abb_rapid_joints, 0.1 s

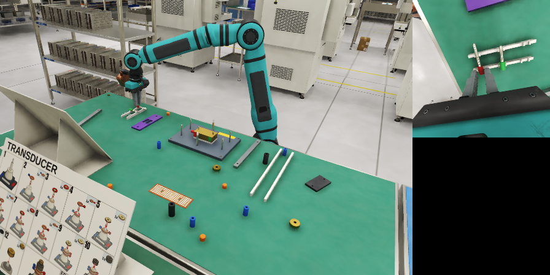R joints 84 11 100 0 69 27, 134 -687 837, 0 0 -100, 93 -36 0, 17. Camera 1453 -149 1460, -86 -11 -50, -16 99 6
MoveAbsJ [83.8,11.0,99.7,-0.3,68.9,27.2], vmax, fine, tool0;
g_MoveTo 16.7;

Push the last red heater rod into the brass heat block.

MoveAbsJ [83.8,11.3,100.5,-0.3,67.8,27.2], vmax, fine, tool0;
